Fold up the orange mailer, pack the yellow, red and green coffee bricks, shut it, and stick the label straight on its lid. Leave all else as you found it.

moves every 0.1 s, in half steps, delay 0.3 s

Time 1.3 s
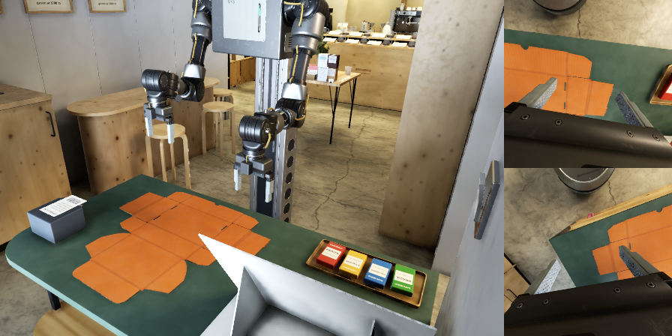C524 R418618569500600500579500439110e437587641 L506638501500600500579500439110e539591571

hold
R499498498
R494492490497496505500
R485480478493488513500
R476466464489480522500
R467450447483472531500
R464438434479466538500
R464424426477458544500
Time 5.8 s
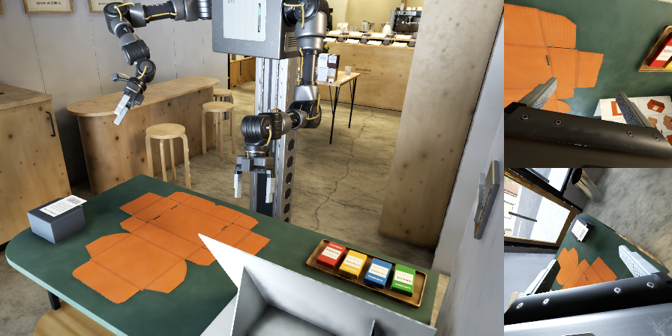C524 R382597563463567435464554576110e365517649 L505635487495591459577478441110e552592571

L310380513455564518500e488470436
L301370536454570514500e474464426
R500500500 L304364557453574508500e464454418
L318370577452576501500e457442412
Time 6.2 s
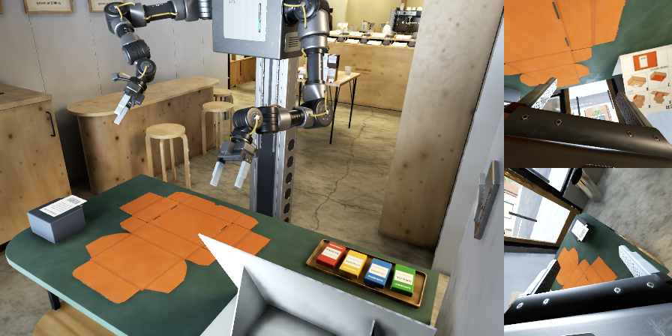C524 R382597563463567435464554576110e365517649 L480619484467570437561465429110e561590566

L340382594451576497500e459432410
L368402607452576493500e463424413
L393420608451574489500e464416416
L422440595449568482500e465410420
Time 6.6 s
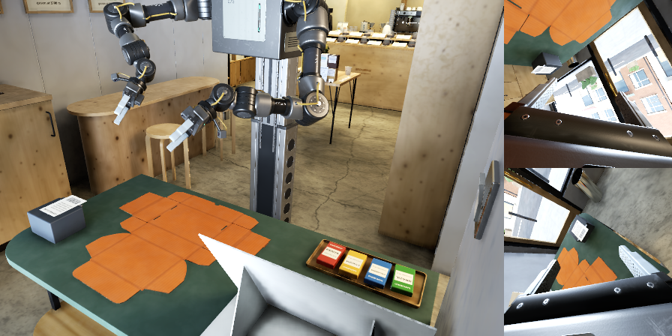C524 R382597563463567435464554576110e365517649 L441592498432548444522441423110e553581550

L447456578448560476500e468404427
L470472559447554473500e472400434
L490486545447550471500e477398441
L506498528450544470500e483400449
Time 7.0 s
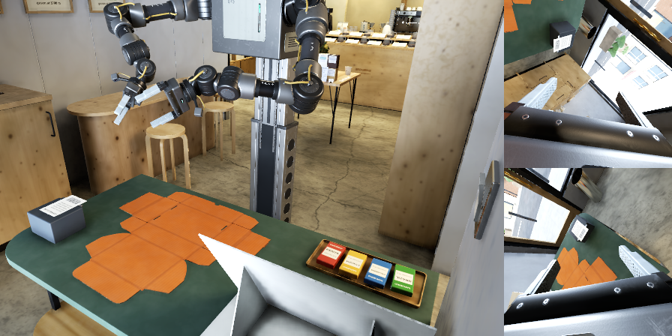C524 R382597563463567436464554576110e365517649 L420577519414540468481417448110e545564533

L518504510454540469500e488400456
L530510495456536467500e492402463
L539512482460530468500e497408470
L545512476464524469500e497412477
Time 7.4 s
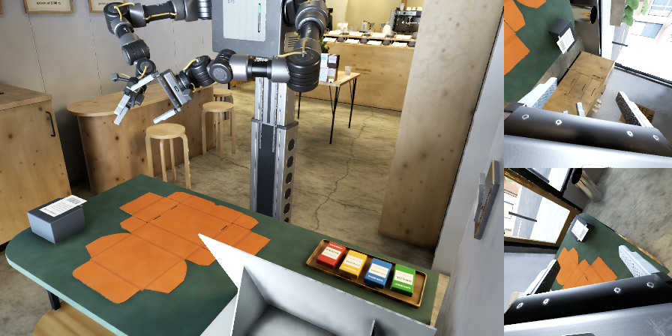C524 R382597563463567435464554576110e365517649 L419575527415548481452412493110e540544520

L548510468468520470500e500418482
L549508464471518473500e505430487
L547506464475514476500e509436488
L545504463478510479500e508446492
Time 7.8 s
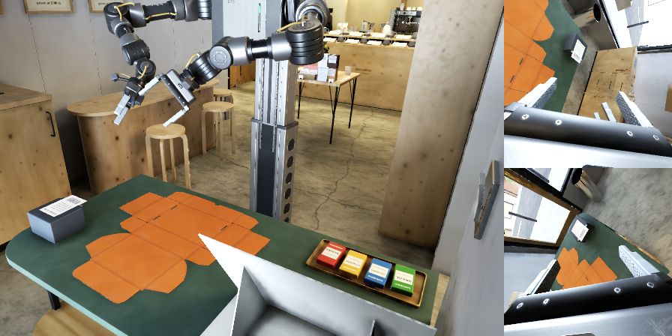C524 R382597563463567435464554576110e365517649 L427578523423562482436429528110e540524514

L541502466484508482500e507454496
L533500473487506485500e505462497
L525500479491504488500e502474499
L515500487494502492500e500484500
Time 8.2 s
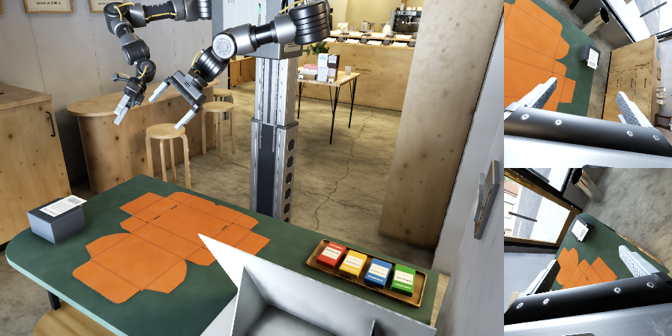C524 R382597563463567435464554576110e365517649 L437579515432570477429446546110e541511511

L508500494
hold
hold
hold
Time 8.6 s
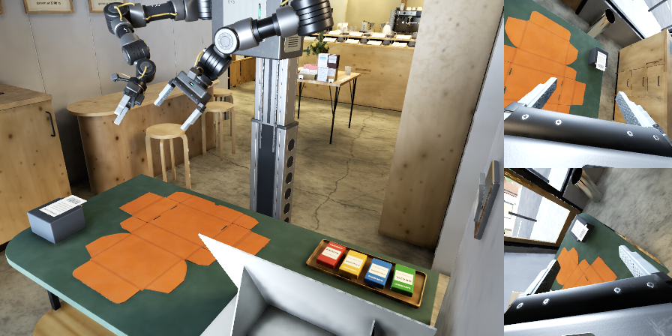C524 R382597563463567435464554576110e365517649 L442579511437573474427455551110e542505511

B500500503
B500500512
B500500526
L504500499 B500500540
R505498495 L507500497 B500500551
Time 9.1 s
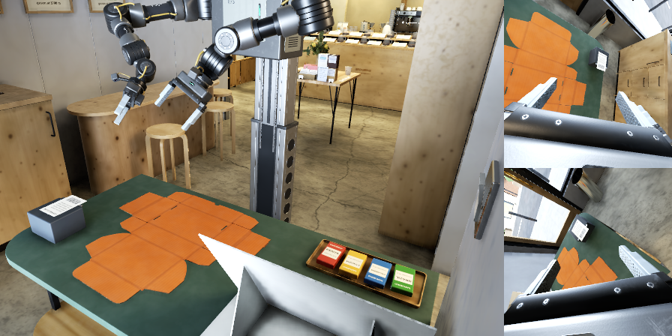C524 R382597562463567435464554576110e365517648 L443579511437573474426455550110e543505511

B500500560
R505500497 L504500499 B500500567
R502500500 L502498500 B500500572
B500500573
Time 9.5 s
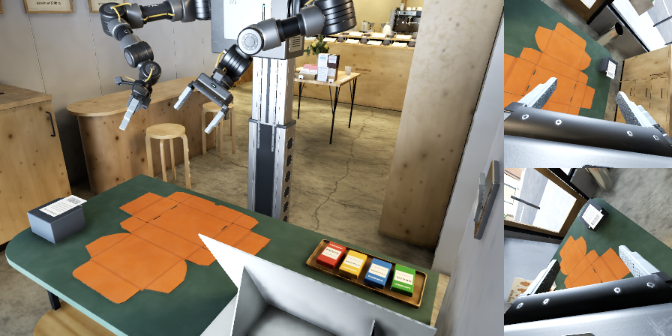C524 R396597545472567431454554571110e367517632 L463579503441573466420455540110e559505515

B500500572
B500500570
B500500563
B500500555
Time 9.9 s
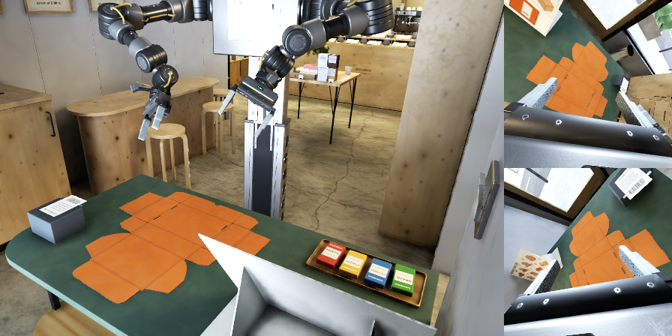C524 R424597522488567427440554559110e377517601 L498579495450573454414455522110e589505528

L498500501 B500500544
R495500503 B500500532
L496500501 B500500518
L494500501 B502500506
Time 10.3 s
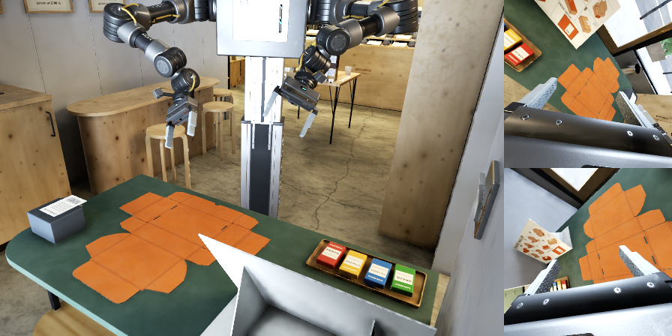C524 R451597508501567426430554547110e391517575 L529579495459573445411454506110e613505545

R494500501 B512500500
B526500499
B539500500
R503508486502500500500 B548500500
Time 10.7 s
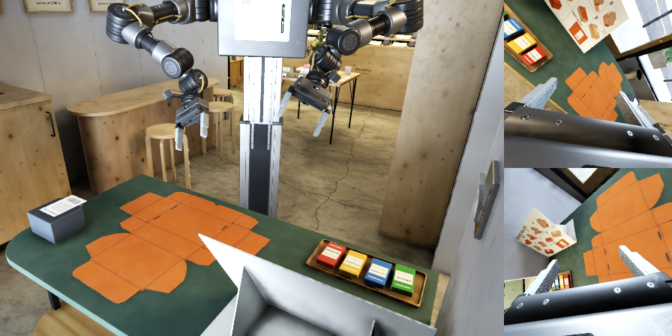C524 R458597505505567426428554544110e396517567 L536579496462573443411455502110e620505551

B554500500
R501502496 B553500500
B546500500
L498494508 B535500500
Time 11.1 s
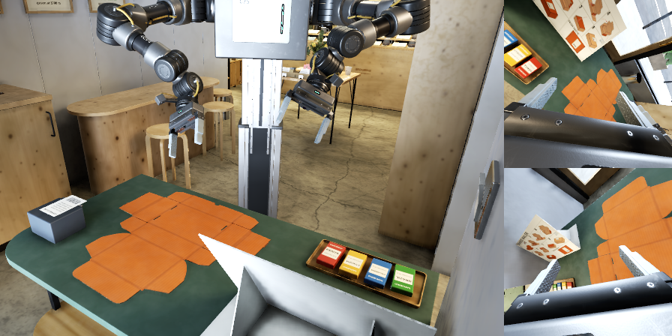C524 R456597487505567426428554544110e395517552 L535579477462573443411455502110e619505536

B523500500
B509500499
B501500490
B499500476
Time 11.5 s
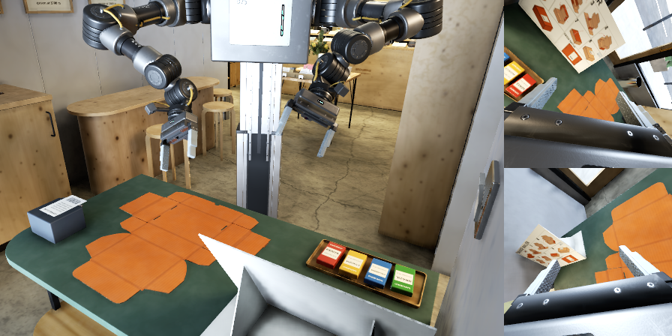C524 R455597467505567426428554544110e393517532 L533579458462573444411455502110e617505515

L495496503 B499500461
R492502498 B500500448
R492504498 L491502496 B500500439
R494502501 L494502499500502498500 B500500432
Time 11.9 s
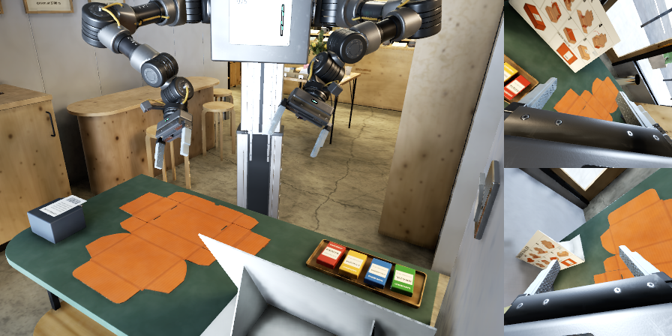C524 R448596470501567426430554547110e390517533 L526578457459573445411454506110e613505510

B500500428
L503496505500500500500 B500500428
B500500433
B500500439
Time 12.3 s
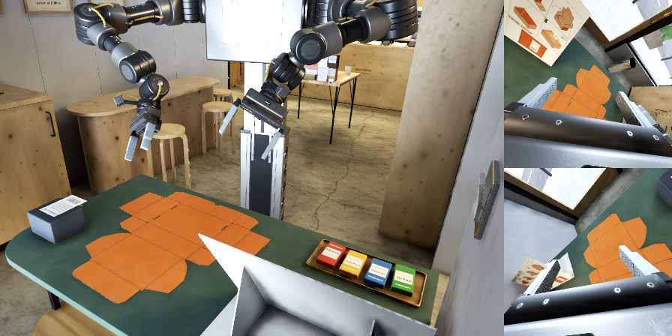C524 R419597485487567427441554560110e376517557 L493579457449573455414455524110e592505493

B500500448
R503500497 B500500460
B500500474
L506498499 B500500489
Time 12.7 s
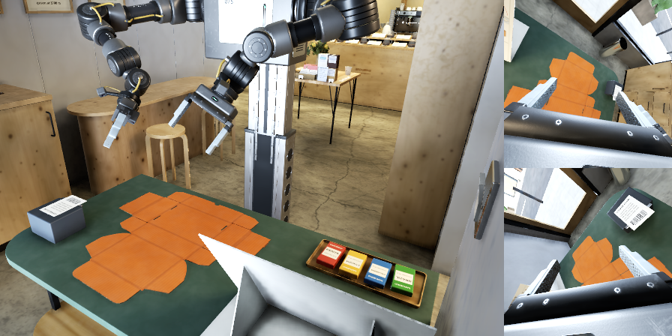C524 R394597506473567431454554570110e366517586 L461579464442573466420455540110e564505480

R505498497
hold
L502502499
hold
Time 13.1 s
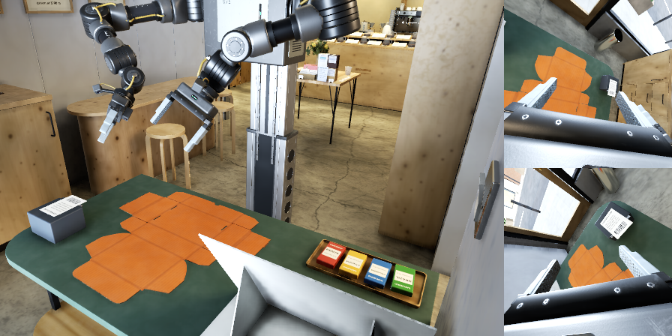C524 R387597514468567433458554573110e364517599 L451579468439573469423455545110e551505476

hold
R500500502
hold
hold
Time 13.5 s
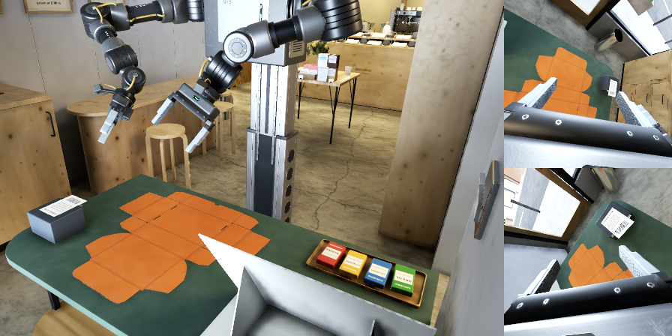C524 R388597514468567433458554573110e364517598 L452579467439573470423455545110e552505476

hold
hold
R500502502 L500502502
R500512502e500512500 L500510502e500512500
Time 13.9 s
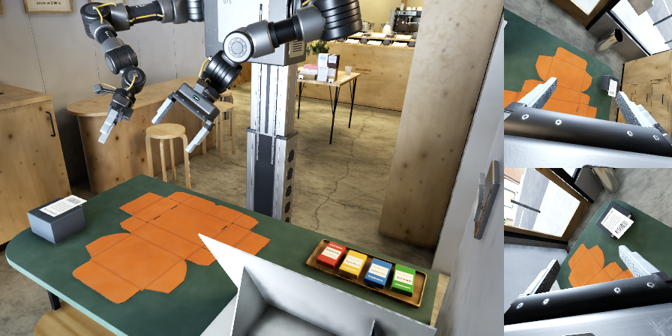C524 R388597514468567433458554573110e364517598 L452579468439573469423455545110e552505476

R500526500e500526500 L500524500e500526500
R500538498e500538500 L500538498e500538500
R500548498e500546500 L500550498e500546500
R500552500e500550500 L500556500e500552500
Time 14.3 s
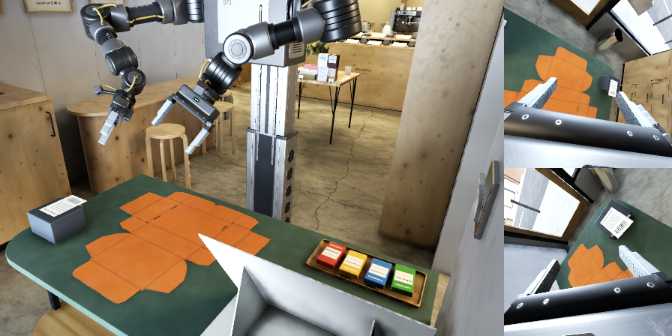C524 R388599514468567433458554573110e364518598 L452581468439573469423455545110e552506476

R500548500e500548500 L500550500e500550500
R500546500e500546500 L500544500e500546500
R500544502e500544500 L502542500e500544500
R500544502e500546502 L502544500e500544500
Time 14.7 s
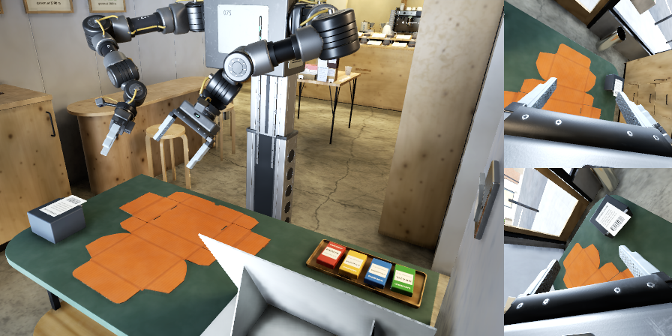C524 R388609514468567433458554573110e364528598 L452591467439573470423455545110e552516476

R500544500e500546502 L500546500e500546500
R500542500e500542500 L500542500e500542500
R500540500e500540498 L500540500e500542500
R502544500e500544500 L500542502e500544500
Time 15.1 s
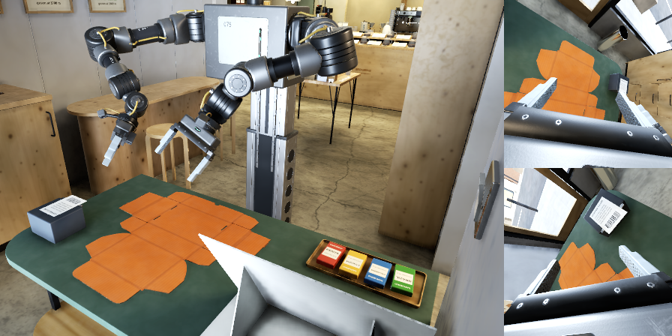C524 R388619514468567433458554573110e364537598 L452601467439573469423455545110e552525476

R502538500e500540500 L500538502e500540500
R500528500e498532500 L500530500e500532500
R500514500e498520500 L500516500e500518500
hold
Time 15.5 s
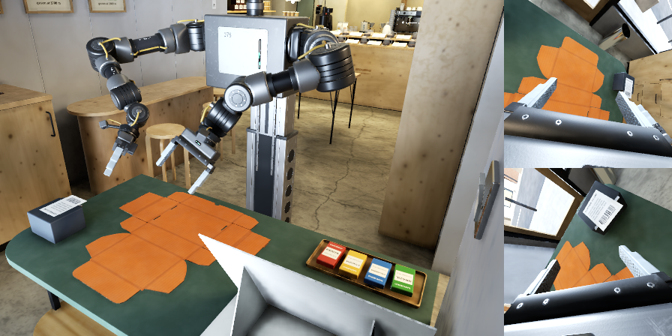C524 R388628514468567433458554573110e364547598 L452610468439573470423455545110e552535476

hold
hold
hold
R505504505502498499460 L503504503502500499460
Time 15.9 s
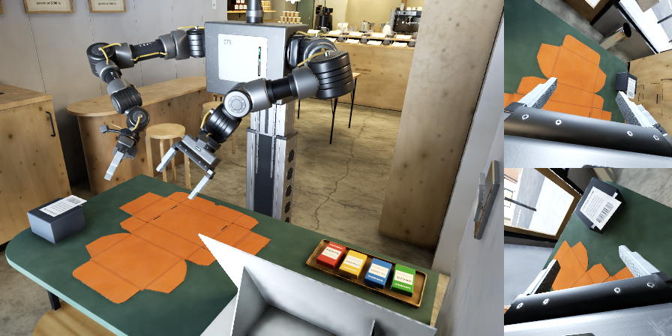C524 R388630514468567433458554573110e364551598 L452613467439573469423455545110e552539476

R531516528517486498460 L515524522510506492460
R559528557534472496460 L531544544518512484460
R574532571543464493460e511476478 L541556555521516480460
R575532575546464494460e516474467 L543558555521516478460
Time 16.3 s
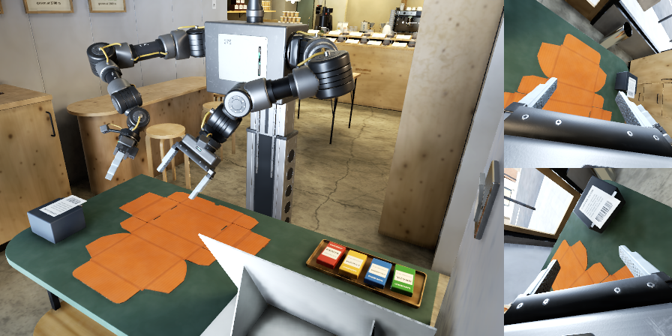C524 R389631515470568434457553574109e364551598 L452613468440574471423455545102e552539476

R574534577546464494460e521478462 L543558555523516479460
R574534577546464494460 L541556555523514479460
R574534579546464494460 L541558555523514479463
R572530578546464494470 L541556555523516479500
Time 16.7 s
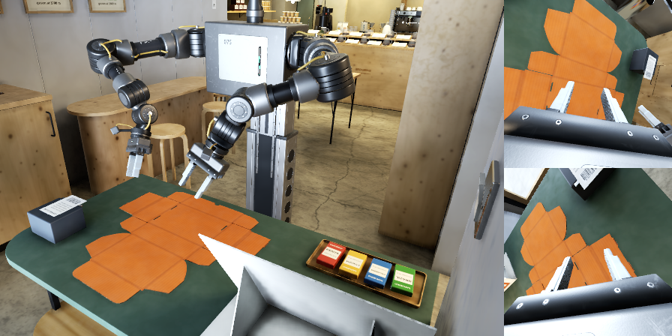C524 R404638529487587452440532573051e365547594 L461625479449585489421460547044e552541476

R572530578547464492500 L543554555523516479500
R567528573543466493500e540506450 L542550551521514480500
R544518549528478496500 L525532533513508487500
hold
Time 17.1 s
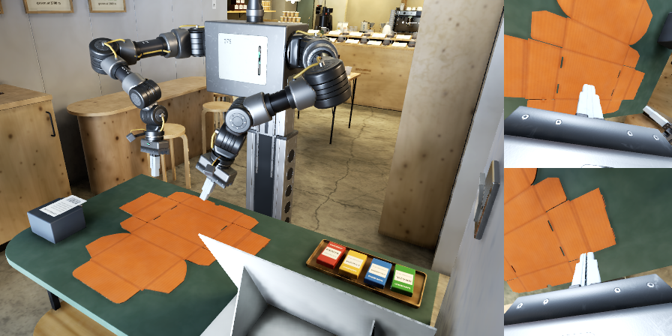C524 R419645545500598481423512563000e371546585 L469637491463592509421463549000e550545476

hold
hold
hold
R500514502 L471528510503500505500
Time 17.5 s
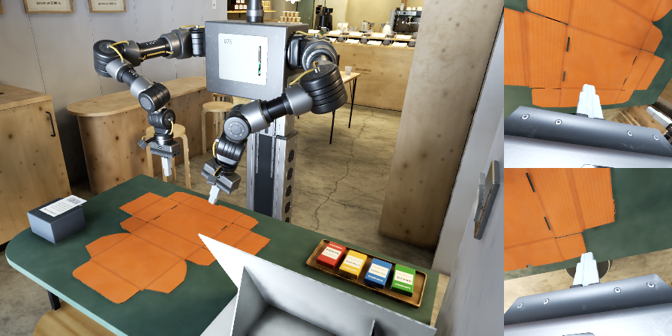C524 R427648553504600497416505554000e377547578 L474642496471594518421466550000e548548477

R499528504 L442554519506502510500
R497536505502500499500 L426566526508502510500e444558518
R495534505 L425562524506500512500e446554520
R497534503 L435562524506500512500
